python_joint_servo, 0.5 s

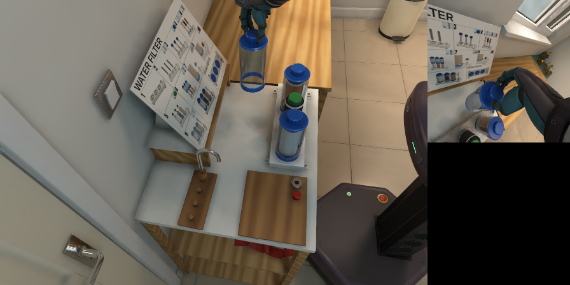R joints 58 33 66 98 108 -61 -96, 564 -154 360, 0 0 -100, 62 -78 0, 34, tips 15 24 124, 24 73 125, 6 72 125, -10 43 56, -22 42 51. Torso joints 798. Base. Camera 484 546 868, 19 -54 -82, -98 -20 -9
arm.servo_j([1.019, 0.584, 1.155, 1.709, 1.884, -1.058, -1.671])
arm.gripper.move(0.034)
arm.move_thumb(0.015, 0.024, 0.124)
arm.move_index(0.024, 0.073, 0.125)
arm.move_middle(0.006, 0.072, 0.125)
arm.move_ring(-0.010, 0.043, 0.056)
arm.move_little(-0.022, 0.042, 0.051)
torso.move(0.798)
base.move(0.000, 0.000, 0.000)

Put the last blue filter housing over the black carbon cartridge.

arm.servo_j([1.722, 0.501, 1.796, 2.005, 2.102, -0.849, -2.178])
arm.gripper.move(0.019)
arm.move_thumb(0.018, 0.060, 0.109)
arm.move_index(0.022, 0.053, 0.119)
arm.move_middle(0.005, 0.054, 0.118)
arm.move_little(-0.021, 0.041, 0.052)
